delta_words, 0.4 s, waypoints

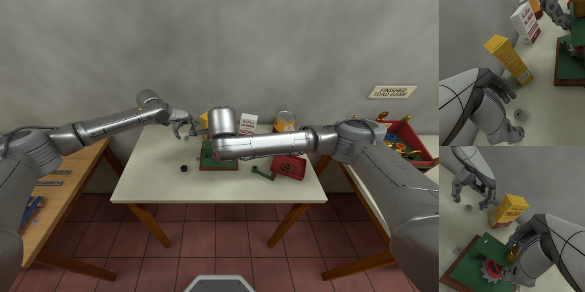R -1 481 474, 3 100 4, 1 -4 100, 33, tips 14 25 134, 26 74 135, 7 74 135, -11 47 60. L -157 538 595, 0 100 0, -76 0 -65, 55, tips 13 -15 134, 26 -86 136, 7 -87 135, -11 -43 71. Base. Head 0 46. Camera 1341, 0 72 69, 100 0 0

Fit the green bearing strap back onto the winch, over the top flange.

R down 6 near 1 tipnear 1 close 15t502524493i499489497m499488496r500499500 L left 1 open 1t500500500i500500500m500500500r500500500 B500500500
